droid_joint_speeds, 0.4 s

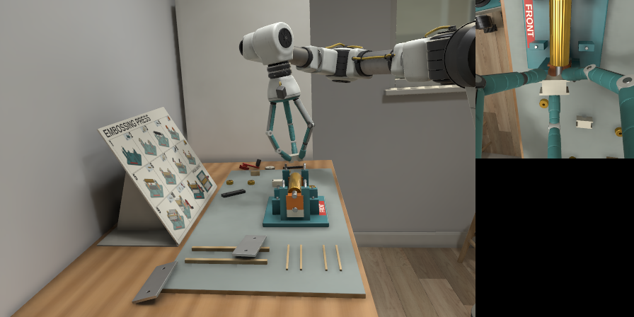R joints 89 71 -73 113 -82 106 -97, 403 -300 140, -14 2 -99, 76 -64 -12, 25, tips 0 -19 199, 16 8 199, -18 10 199. Torso joints 279. Base. Camera 556 721 379, -1 -97 -23, -100 2 -6

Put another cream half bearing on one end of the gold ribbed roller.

[-0.02, -0.01, -0.01, 0.00, -0.03, -0.02, 0.02, 0.94, 0.000, 0.000, 0.000, 0.000, 0.003, 0.000, 0.000, 0.000, 0.000, 0.000, 0.000, 0.000, 0.000]
